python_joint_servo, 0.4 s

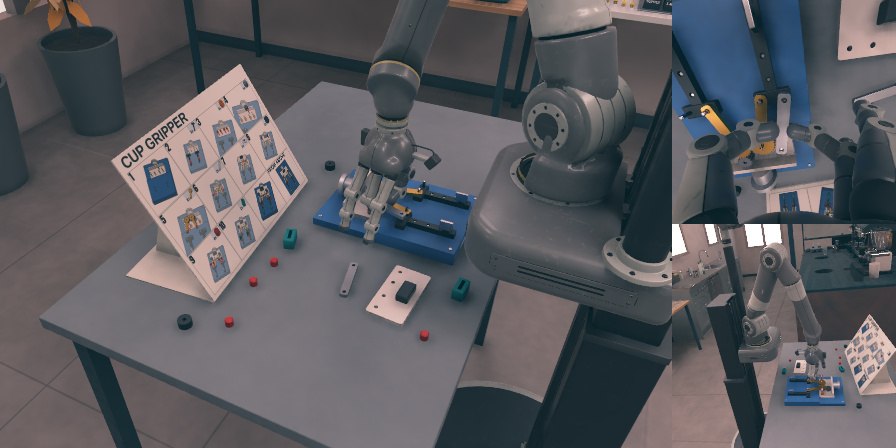R joints 34 22 20 145 -32 19 -68, 361 -75 67, 0 0 -100, 26 97 0, 8, tips 0 -18 159, 30 98 175, 0 13 160, -30 95 176. Torso joints 830. Base. Camera 62 821 750, 33 -72 -61, -91 -42 0
arm.servo_j([0.585, 0.382, 0.355, 2.528, -0.557, 0.329, -1.191])
arm.gripper.move(0.008)
arm.move_thumb(0.000, -0.018, 0.159)
arm.move_index(0.030, 0.098, 0.175)
arm.move_middle(0.000, 0.013, 0.160)
arm.move_ring(-0.030, 0.095, 0.176)
torso.move(0.830)
base.move(0.000, 0.000, 0.000)

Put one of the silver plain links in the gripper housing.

arm.servo_j([0.544, 0.414, 0.311, 2.524, -0.583, 0.293, -1.148])
arm.gripper.move(0.000)
arm.move_thumb(0.000, -0.011, 0.154)
arm.move_middle(0.000, 0.001, 0.153)
